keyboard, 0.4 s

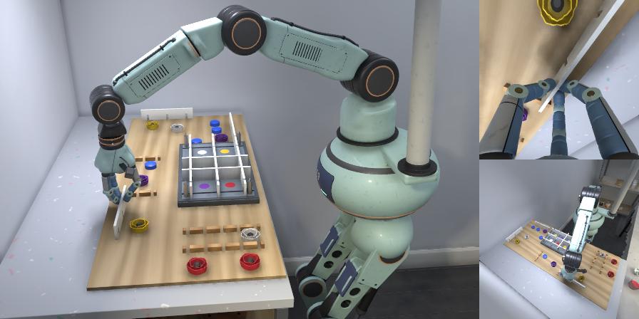R -300 635 1050, -1 100 5, -100 0 -8, 7, tips 0 -15 147, 6 5 148, -10 6 147. Base. Camera 685, 0 45 89, 100 0 0

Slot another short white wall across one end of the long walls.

> r11 z51 thumb 0 43 -37 index -39 -23 -58 middle 45 -26 -56
